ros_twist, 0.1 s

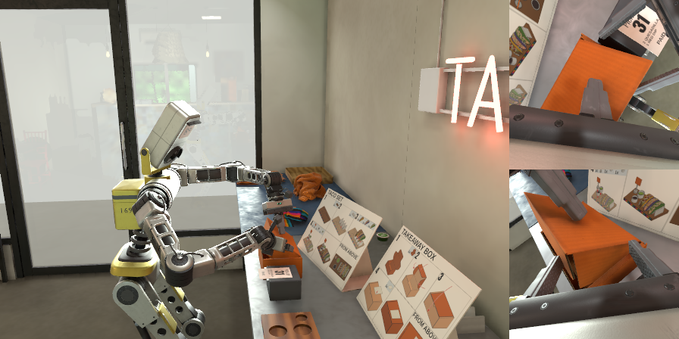R 505 -153 132, 37 78 -50, 88 -47 -8, 100. L 527 -89 165, 14 -38 -91, -94 -34 0, 0. Base. Camera 366 -1575 757, 4 97 -22, 100 -4 -2

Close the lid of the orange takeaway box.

right_twist: {linear: {x: -0.032, y: 0.001, z: -0.069}, angular: {x: 0.03, y: -0.76, z: -0.01}}
right_gripper: {position: 0.100}
left_twist: {linear: {x: -0.059, y: -0.001, z: -0.066}, angular: {x: 0.00, y: 0.00, z: 0.00}}
left_gripper: {position: 0.000}
cmd_vel: {linear: {x: 0.000, y: 0.000}, angular: {z: 0.00}}
